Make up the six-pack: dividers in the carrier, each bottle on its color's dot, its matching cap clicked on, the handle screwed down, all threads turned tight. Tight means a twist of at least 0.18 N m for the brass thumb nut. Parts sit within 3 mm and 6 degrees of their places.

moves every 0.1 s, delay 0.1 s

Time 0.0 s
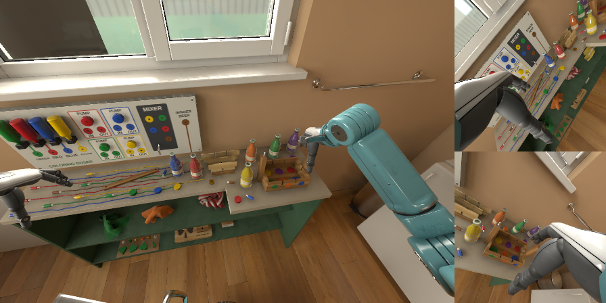C543 R562596351500600500514500599096t515488623i521606624m504606625e595580272 L382595308500600500486500401096t515512623i521394624m504394625e382586225

hold
R500503500e498505500 L500503500
R500510500e495515500 L500510500e500509500
R500520500e492526501 L500518500e500516500
R500526501e492532501 L500524501e501521499
R500528501e492533500 L500528501e502523499
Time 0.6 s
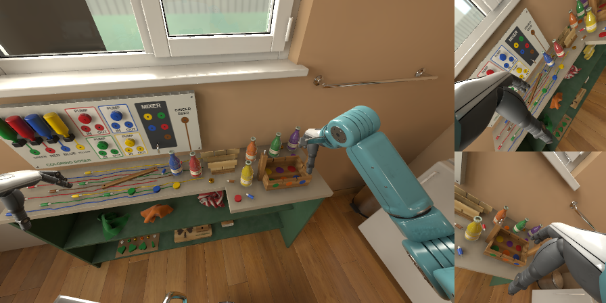C543 R562597350500600500514500599096t515488623i521606624m504606625e593581271 L382596307500600500486500401096t515512623i521394624m504394625e382584224

R500525500e493531501 L500526500e503523499
R500521499e494529502 L500522499e501521500
R500515499e494526505 L500515499e498519502
Re494517504
R500500500
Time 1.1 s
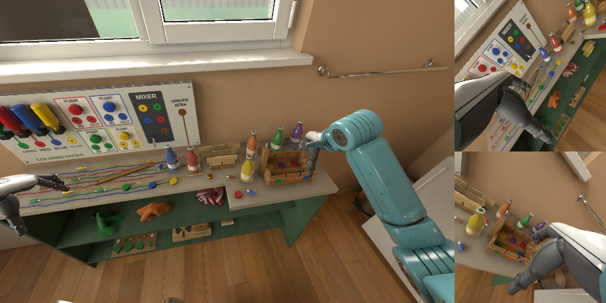C543 R561597347500600500514500599096t515488623i521606624m504606625e589585269 L381596305500600500486500401096t515512623i521394624m504394625e382584221

hold
hold
hold
hold
R491497501t500505501i500495501m500494500
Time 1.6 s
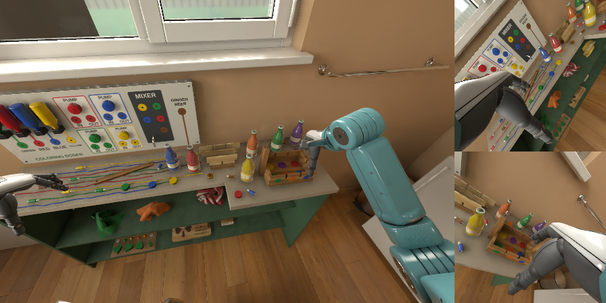C543 R561596347500600500514500599096t515488623i521606624m504606625e588586269 L381595305500600500486500401096t515512623i521394624m504394625e382585221

R483494502t500511501i500489501m500489500
R480492503t500511501i500488501m500488500
R483493503t500513500i500488500m500488500
R489496502t500512500i500489500m500488500
Rt500512500i500489500m500488500
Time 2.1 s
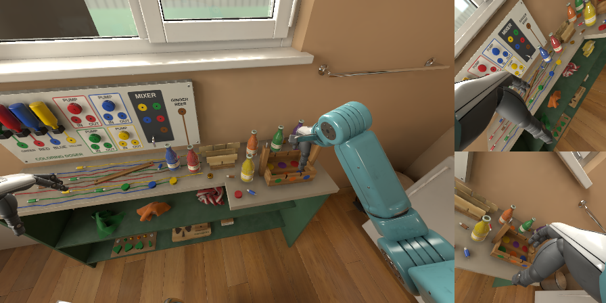C543 R554593348500600500514500599072t515503624i521590626m504591625e584585273 L381595305500600500486500401096t515512623i521394624m504394625e382585221

Rt500513500i500489500m500488500
Rt500511500i500489500m500488500
Rt500510500i500488500m500488500
Rt500509500i500487500m500488500
Rt500509500i500487500m500488500
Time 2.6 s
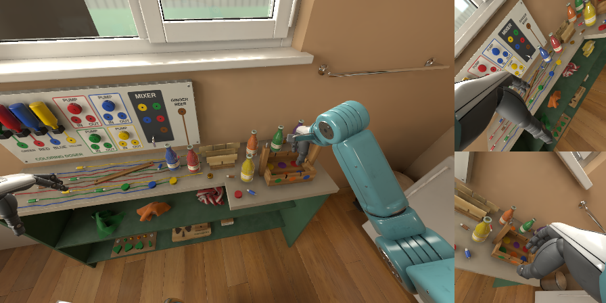C543 R553593348500600500514500599037t515520625i521572626m504572625e583585273 L381595305500600500486500401096t515512623i521394624m504394625e382585221

Rt500510500i500493500m500495500
Rt500506500i500495500m500495500 B505499505
Rt501506498i500494498m500496499 B517498518
Rt500500499i500499500m500499500 B532496533
Rt500503499i500498499m500499499 B544495547
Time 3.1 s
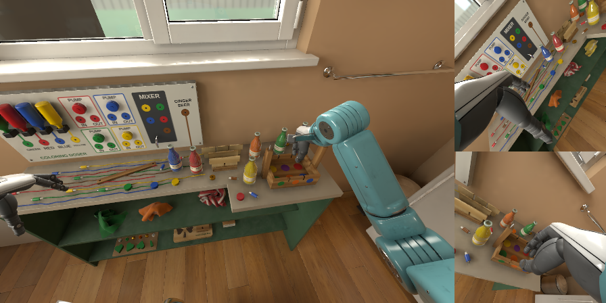C543 R553593349500600500514500599014t516531624i521559625m504561625e583585272 L381595305500600500486500401096t515512623i521394624m504394625e382585222

Rt501514496i499492497m500496498 B553495556
Rt502525491i499484493m500491496 B558495560
Rt499495502i500504501m500501501 B557494560
Rt499490504 B552495555
B542496545
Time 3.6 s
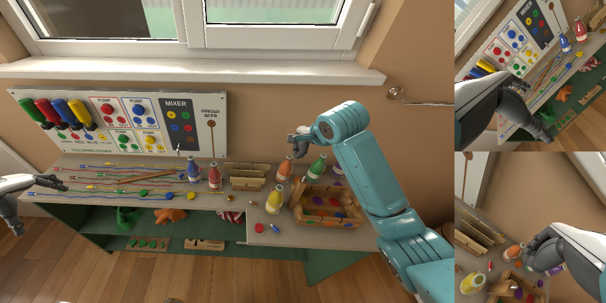C543 R553593348500600500514500599003t515539622i521556624m504558624e583585268 L381595304500600500486500401096t515512623i521394624m504394625e381585220

B530497532
B515498517
hold
hold
hold
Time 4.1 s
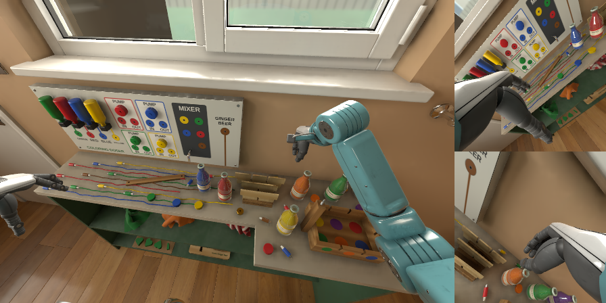C543 R553593348500600500514500599013t515533624i521561625m504561625e583585274 L381595305500600500486500401096t515512623i521394624m504394625e382585221

hold
hold
hold
R499501500
R495508503
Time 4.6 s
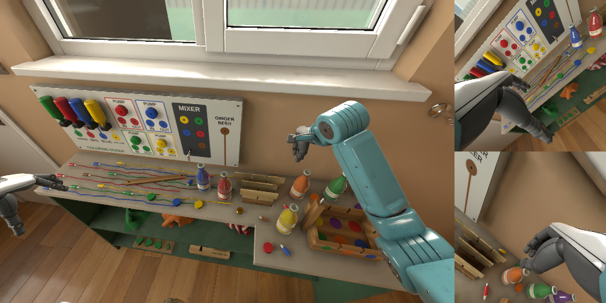C543 R553593348500600500514500599013t515533624i521561625m504561625e583585273 L381595305500600500486500401096t515512623i521394624m504394625e382585221

R490516507
R484523510
R480529513
R476535515500501500500
R474539517e487501504
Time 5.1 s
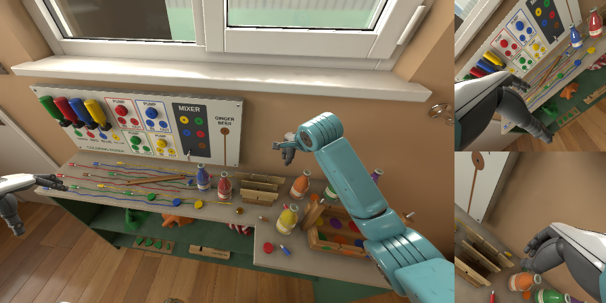C543 R546604353500600500514500599013t515533624i521561625m504561625e579587273 L381595305500600500486500401096t515512623i521394624m504394625e382585221

R474540517e487499505
R476538517501501500500e482500505
R477535515
R480530513
R487523509
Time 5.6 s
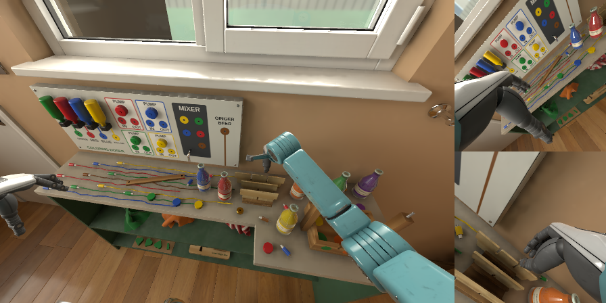C543 R534623362500600500516500599014t515533624i521561625m504561625e569588276 L381595305500600500486500401096t515512623i521394624m504394625e382585221

R493517505
R497510502
hold
hold
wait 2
R500501499
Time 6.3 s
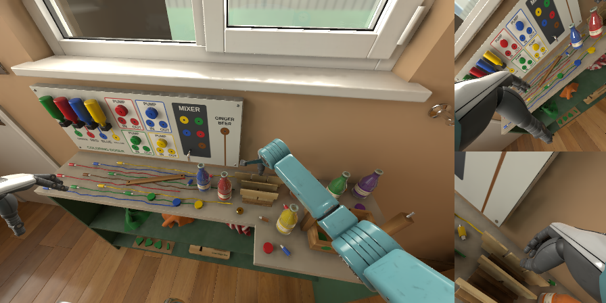C543 R531630363500600500516500599014t515533624i521561625m504561625e564588276 L381595305500600500486500401096t515512623i521394624m504394625e382585221

R500504499500501501500
R500510500
R500515500
R500518500
R500519500
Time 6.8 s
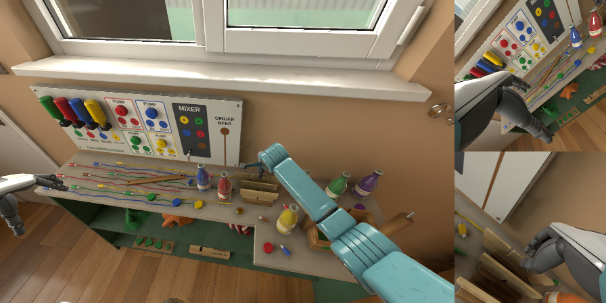C543 R531634363499600500517500599014t515533624i521561625m504561625e564589276 L381595305500600500486500401096t515512623i521394624m504394625e382585221

R500517500
R500513500
R500508500
hold
hold
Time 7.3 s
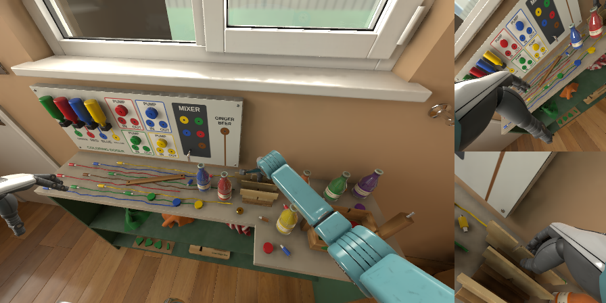C543 R531641363499600500516500599014t515533624i521561625m504561625e562590275 L381595305500600500486500401096t515512623i521394624m504394625e382585221

Rt500504500i500498500m500497500
Rt500506500i500496500m500495500
Rt500506500m500495500
Rt500505500i500496500m500495500
Rt500505500i500496500m500495500
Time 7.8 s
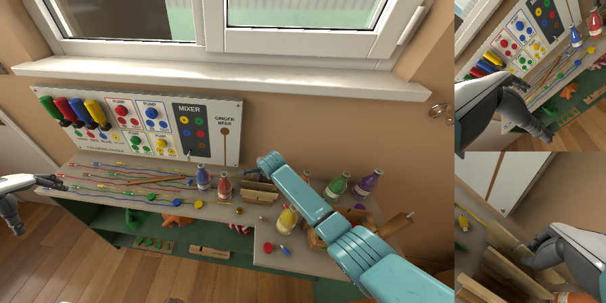C543 R531641363499600500516500599004t515538625i521557625m504557625e562590275 L381595305500600500486500401096t515512623i521394624m504394625e382585221

Rt500500499i500496500m500500499
Rt500503499i500499500m500498499
Rt501507498i500498499
Ri500499499
Ri500498499
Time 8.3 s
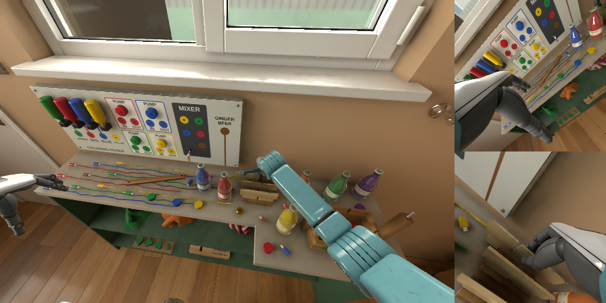C543 R531641363499600500516500599002t515539625i521555625m504556626e562590275 L381595305500600500486500401096t515512623i521394624m504394625e382585221

Rm500497499
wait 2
R500489500
R500477500
R500464500
R500457500
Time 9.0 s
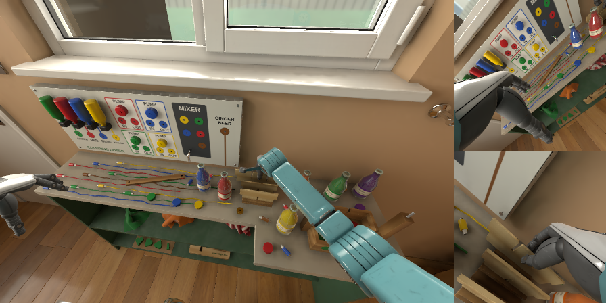C543 R531636363499600500516500599001t515539625i521556625m504556626e563590275 L381595305500600500486500401096t515512623i521394624m504394625e382585221

R499449500e507487512
R501446499
R508447493
R517453485
R528464475e535494495
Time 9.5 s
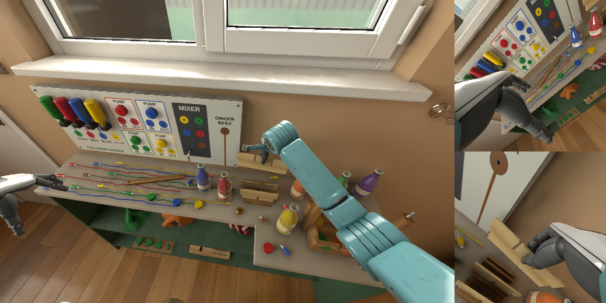C543 R532611362499600501517500599001t516539625i521556625m504555626e567584279 L381595304500600500486500401096t515512623i521394624m504394625e382585221

R536475468e545497488
R540483464500501499500t499505499i500497499
R541486463
R541487462
R541487462500500500500
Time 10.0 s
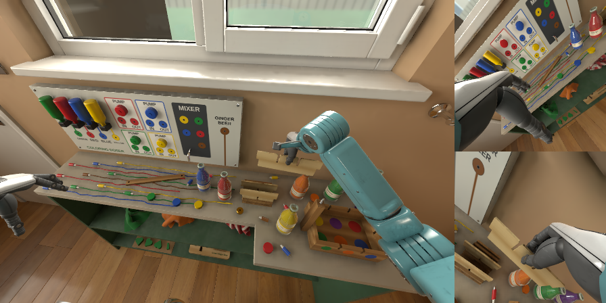C543 R549597346500600502517499599001t515539625i521556625m504555626e586584272 L381595304500600500486500401096t515512623i521394624m504394625e382585221

R541487462
R542486463500501500500
R542486463
R541487463
R541487463
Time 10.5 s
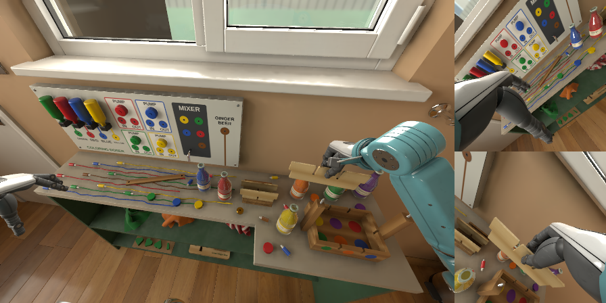C543 R570590327500600503518497598001t515539625i521556625m504555626e604584256 L381595305500600500486500401096t515512623i521394624m504394625e382585221

R541488463500501500500
R541496463
R538507466
R525527478500500499500
R511545490
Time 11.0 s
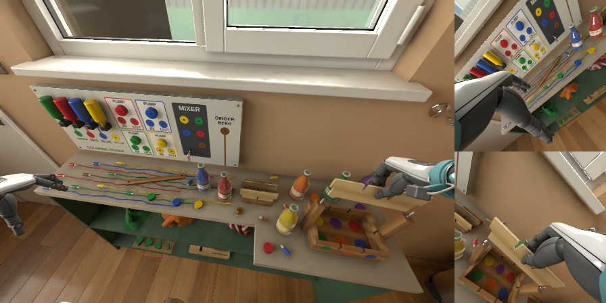C543 R591587308500600503519497598001t515539625i521556625m504555626e618579231 L381595305500600500486500401096t515512623i521394624m504394625e382585221

R503555497
R501556500
R500550500
R500543500
R500533500
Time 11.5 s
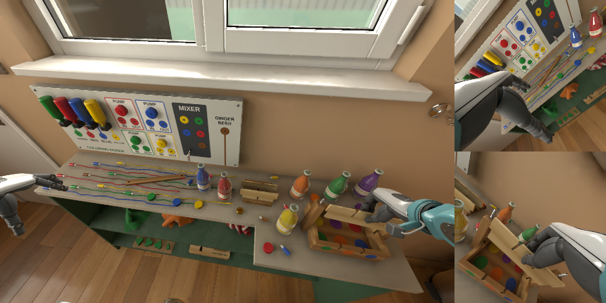C543 R594612306500600503519497598001t515539625i521556625m504555626e612587215 L381595305500600500486500401096t515512623i521394624m504394625e382585221

R500525500
R500514500
hold
hold
hold
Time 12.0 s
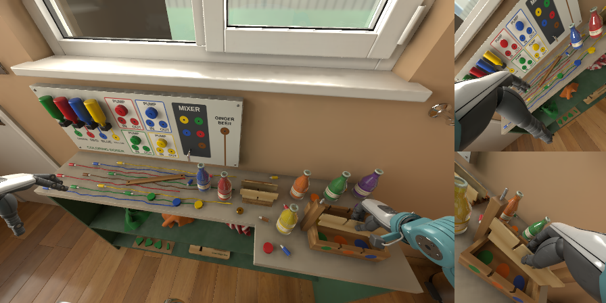C543 R594623306501600503519497598001t515539625i521556625m504555626e609590211 L381595305500600500486500401096t515512623i521394624m504394625e382585221

hold
R501499501499498500500
R501499502498496500500
R501499503498496500500
R500499503498496500500
R501500506498497500500
R502500510
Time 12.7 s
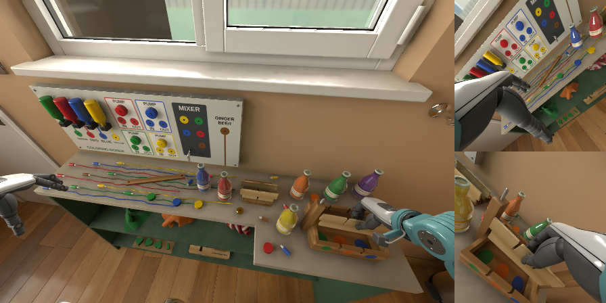C543 R594623306501600500513500599001t515539625i521556625m504555626e611589213 L381595305500600500486500401096t515512623i521394624m504394625e382585221

R502501513
R502501512
R501503507
R501504502
R500503500
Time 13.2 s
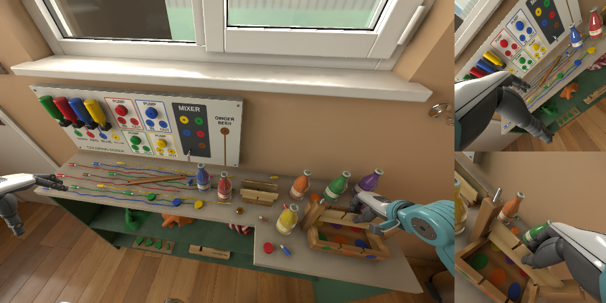C543 R595624311501600499512501599001t515539625i521556625m504555626e611589219 L381595304500600500486500401096t515512623i521394624m504394625e382585221

hold
hold
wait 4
R500501500
R500503500
R499508500
